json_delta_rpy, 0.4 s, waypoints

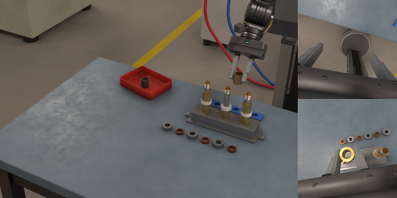R 551 -98 1055, 64 -2 -77, -4 -100 0, 29. L 347 216 1117, 0 0 -100, 0 -100 0, 110. Base. Camera 1846 272 1851, -74 -39 -55, -46 89 -1

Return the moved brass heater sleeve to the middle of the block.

{"right": {"position": {"x": -1.8, "y": -30.7, "z": -30.2}, "rotation": {"roll": -0.2, "pitch": -0.7, "yaw": -0.1}, "grip": 0.19}, "left": {"position": {"x": -0.8, "y": -0.6, "z": 0.4}, "rotation": {"roll": 0.0, "pitch": -0.1, "yaw": 0.0}}, "base": {"forward": -0.1, "left": 0.0, "turn_left": 0.0}}
